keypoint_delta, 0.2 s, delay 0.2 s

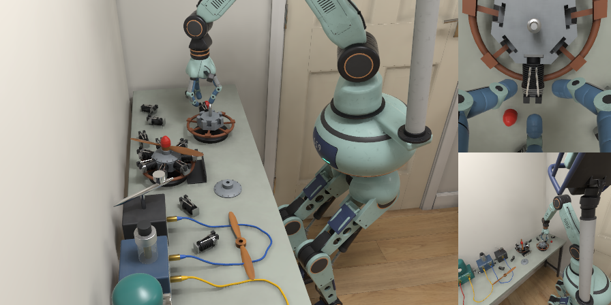R -90 726 1359, 1 100 -1, -99 1 13, 41, tips 0 -29 147, 25 15 146, -25 14 147. Base. Camera 1618, 0 57 82, 100 0 0

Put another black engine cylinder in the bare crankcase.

R428486496502500530499499471t500499500i500500500m500500500
